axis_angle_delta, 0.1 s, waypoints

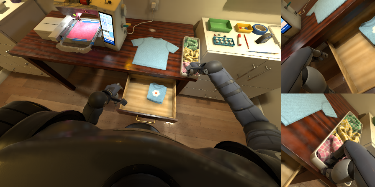R 577 -244 237, 0 0 -100, 99 13 0, 0, tips 17 38 124, 20 50 125, 6 48 125, -12 46 121, -27 48 108. L 325 196 234, 1 0 -100, -100 0 -1, 96, tips 15 12 123, 21 -106 124, 4 -106 125, -13 -107 122, -28 -104 102. Base. Camera 109 11 802, 41 8 -91, 19 -98 0

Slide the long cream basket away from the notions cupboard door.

right position: -0.1 0.0 0.0; rotation: 0.00 0.00 -1.00 4.5; gripper: 0.0; thumb: 0.0 1.7 -0.7; index: 0.0 -0.5 -0.2; middle: -0.1 0.2 -0.1; ring: 0.0 0.3 -0.1; little: -0.1 0.7 0.1
left position: 0.0 0.0 0.0; rotation: -0.20 0.98 -0.02 0.8; index: 0.0 0.0 0.0
base: 0.0 0.0 0.0
